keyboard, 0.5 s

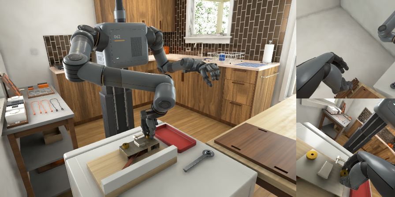R -11 403 674, 2 100 -1, -48 2 87, 17, tips 17 30 123, 25 66 125, 6 62 124, -14 43 56. L 312 230 874, 15 65 -75, -14 76 63, 36, tips 17 -21 124, 26 -73 125, 6 -73 124, -13 -40 67. Camera 482, -1 33 94, 100 4 0

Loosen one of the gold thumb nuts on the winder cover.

R> q5 x14 thumb -1 -3 1 index 0 2 0 middle 0 2 1
